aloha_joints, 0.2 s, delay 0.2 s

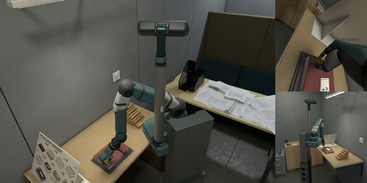R joints -81 52 124 -35 -19, 133 464 65, 20 2 -98, -10 100 0, 9, tips 9 28 124, 16 60 125, 7 44 70. Torso joints 879. Base. Camera -770 536 1188, 79 -28 -54, -36 -93 -4
[-1.407, 0.903, 2.169, -0.606, -0.331, 0.10, 0.009, 0.028, 0.124, 0.016, 0.060, 0.125, 0.007, 0.044, 0.070, 0.879, 0.000, 0.000, 0.000]

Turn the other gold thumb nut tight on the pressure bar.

[-1.367, 0.900, 2.168, -0.574, 0.095, 0.00, 0.020, 0.057, 0.113, 0.021, 0.034, 0.113, 0.007, 0.044, 0.066, 0.879, 0.000, 0.000, 0.000]
